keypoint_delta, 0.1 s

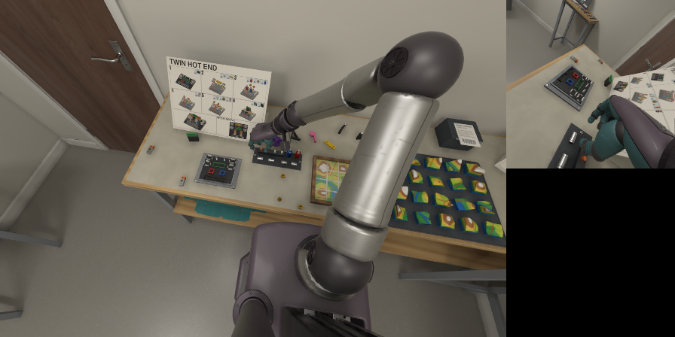R 27 700 456, 0 100 0, -99 0 17, 19, tips 15 23 124, 15 70 125, 6 43 75, -10 40 66, -22 39 60. Base. Camera 790, 0 88 47, 100 0 0

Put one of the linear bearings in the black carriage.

R502520500t499500500i500500500m500500500r500500500l501500501
